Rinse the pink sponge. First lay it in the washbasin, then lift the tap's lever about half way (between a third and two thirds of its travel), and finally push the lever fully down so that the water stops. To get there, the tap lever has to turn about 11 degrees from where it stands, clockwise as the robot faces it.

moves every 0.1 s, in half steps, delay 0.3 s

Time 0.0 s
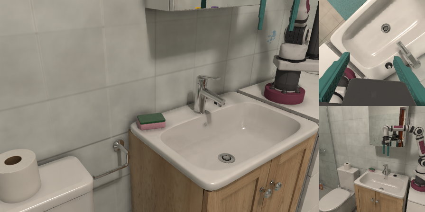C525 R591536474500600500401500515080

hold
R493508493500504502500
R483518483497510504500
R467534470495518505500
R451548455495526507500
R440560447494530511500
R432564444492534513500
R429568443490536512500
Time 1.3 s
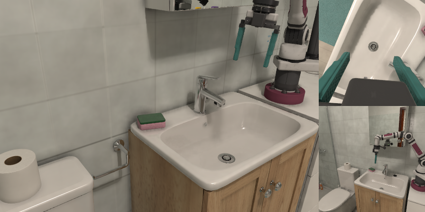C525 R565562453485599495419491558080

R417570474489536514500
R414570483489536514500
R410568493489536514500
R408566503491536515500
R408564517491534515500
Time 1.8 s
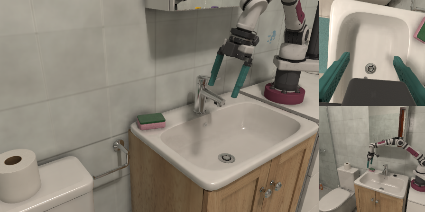C525 R543581446472596495445488583080

R410560527492532513500
R410554539492530513500
R414550550492526511500
R419544559494522509500
R426538566496520510500
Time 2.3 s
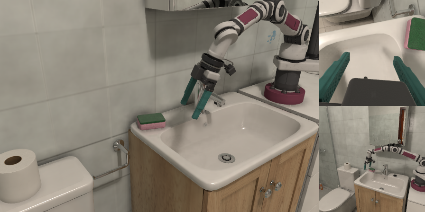C525 R519598452462592499475490596080

R441528559497516508500
R458518546497510506500
R475510526499506504500
R490504510
hold
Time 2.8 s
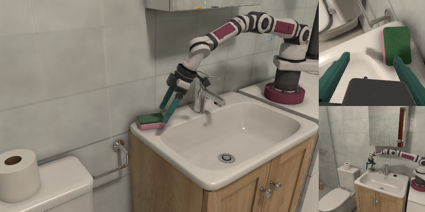C525 R502607467457590502491493599080

hold
R500500502
R497506516498500498500
R495512530497502493500
R492522547498502489500
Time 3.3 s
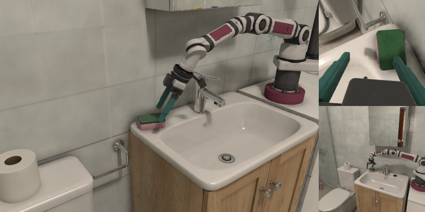C525 R501607468456590503492493599080

R488534557496502487500
R482542544497502491500
R482548523499502496500
R484544509
R487534504
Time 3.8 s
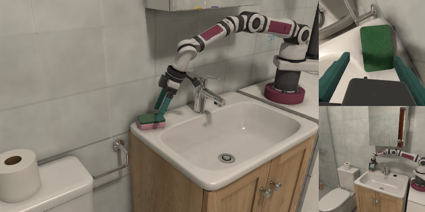C525 R498615479463593501493496600080

R492518501
R496506499
hold
R500500500500500500465
R500500500
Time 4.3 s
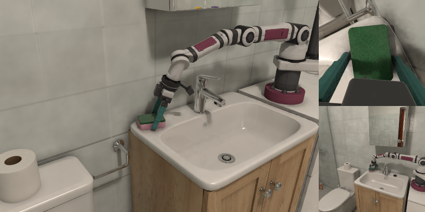C525 R495622481464593501494497600080

hold
hold
hold
R500502498500500500496
hold
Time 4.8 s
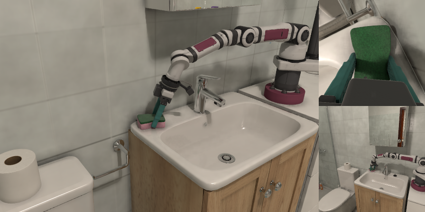C525 R495622481464593501494496600047

R500500500500500500490
R500500500500500500490
R500502500500500500507
hold
hold
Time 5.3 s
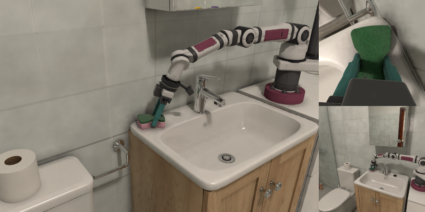C525 R495622481464593501494496600038

R500500500500500500497
R500494498
R505484493
R513474484500500500490
R521470469
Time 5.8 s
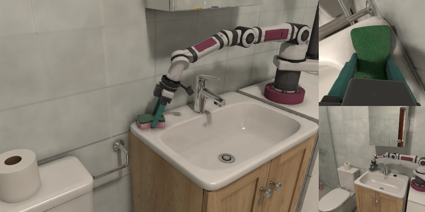C525 R495622480464593501494496600045

R519480475500500500507
hold
hold
R500500500
R500500500500500500497
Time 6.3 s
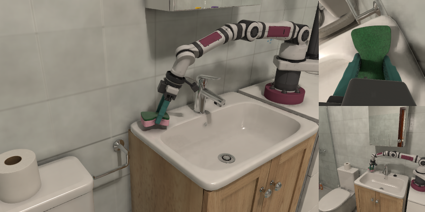C525 R499617475464593501494496600040

R504500499500502500500
R515502494500506500500
R533504487500514500500
R554504479500524500500
R573506474500530500500
R584510472500534498500
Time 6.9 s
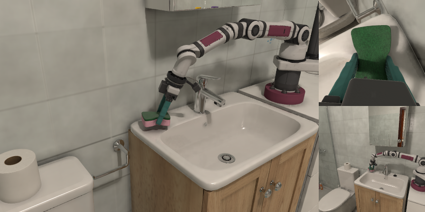C525 R501617475464593503498496600045

R590514473500536498500
R593516475500536498500
R595520480500536498500
R597524488500536498500
R600532499500536498500
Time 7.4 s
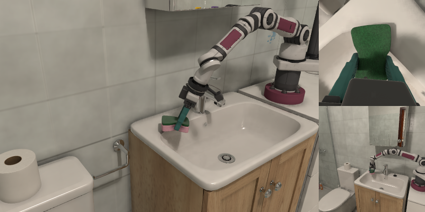C525 R522620467466593513527497596045

R593540512500530498500
R584548529500524498500
R569554548500514498500
R554558562501506496500
R545560569
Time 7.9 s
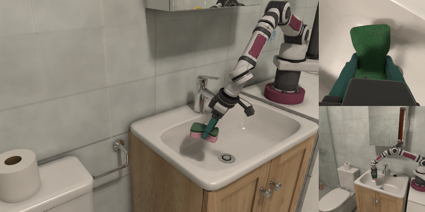C525 R548628467471593522555497584045

R538562565500502498500
R528564549
R517562529
R508552514
R502536502500500500533
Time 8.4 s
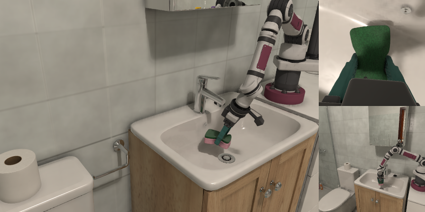C525 R561645483473593524559497581045

R500518500
hold
hold
hold
hold
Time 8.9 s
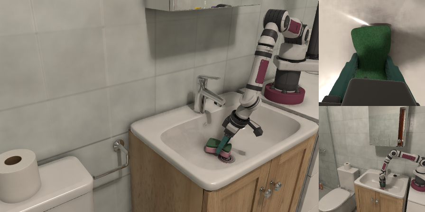C525 R562655486473593524559496581059

hold
hold
R505482497
R507460493500500500497
R507436493502502502500
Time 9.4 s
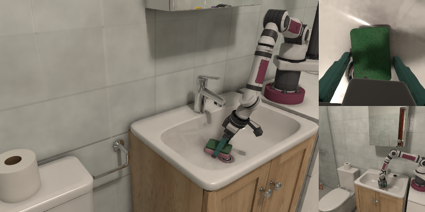C525 R562654486473593524559496581078

R507416493505506505500
R503400496510510510494
R498394500514514513488
R495390503516516515500
R495390503516516515493
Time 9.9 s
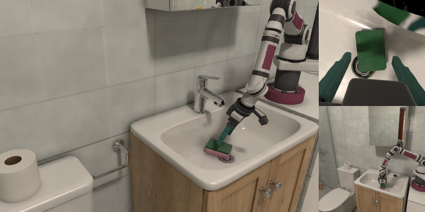C525 R564636484470591527562497579069

R493390505517516517500
R490390509517518519491
R483390517519520519500
R477398527519520519497
R469420539515516517500
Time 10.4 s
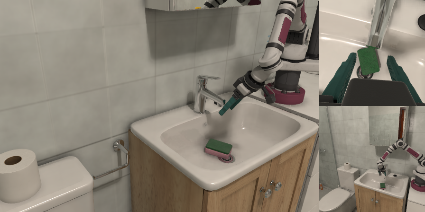C525 R562606485462582543573498568047

R463446549512510512500
R466470547
R473486538506502503500
R484494522
hold
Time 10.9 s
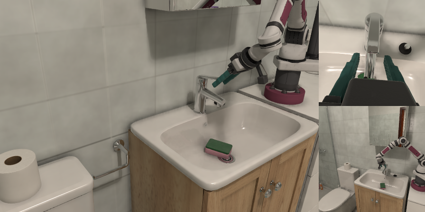C525 R554587495458572556580500560044

hold
hold
R500500500500500500468
hold
hold
hold
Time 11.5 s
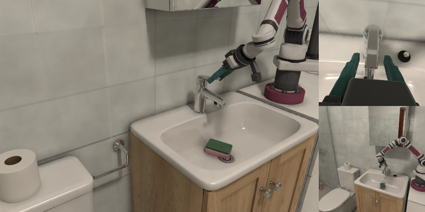C525 R552586498458571557581500559044

hold
hold
R500498500498500498500
R500496502494500497500
R500494502491500494500
R497490504487500492500
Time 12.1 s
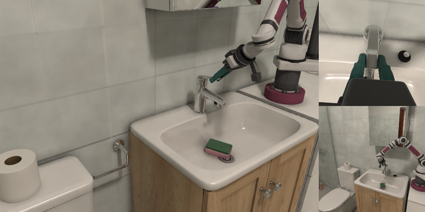C525 R552586498458571557581500559022

R497490504486500489500
R497490504487500492500
R497492504491500494500
R497494504493500495500
R500496502496500497512
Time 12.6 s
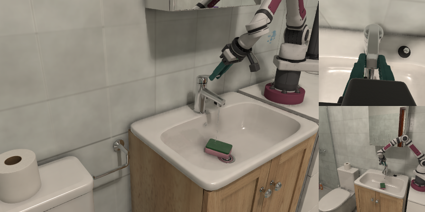C525 R552584498465581548581500559022

R500498502
hold
hold
R498494502
R495482505
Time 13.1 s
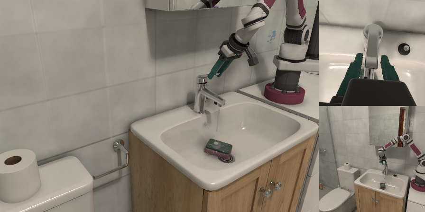C525 R551583499467583544581500559034

R492474509
R492472509
R493478507
hold
R500498502
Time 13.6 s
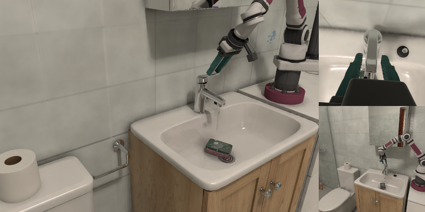C525 R550578500467583544581500559034

hold
hold
hold
hold
hold
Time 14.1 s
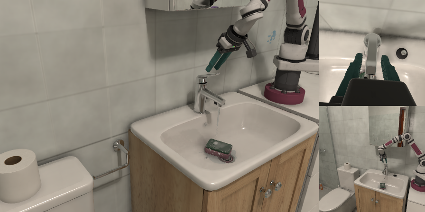C525 R550577501467583545581500559034

hold
hold
hold
hold
R500500500500500500473
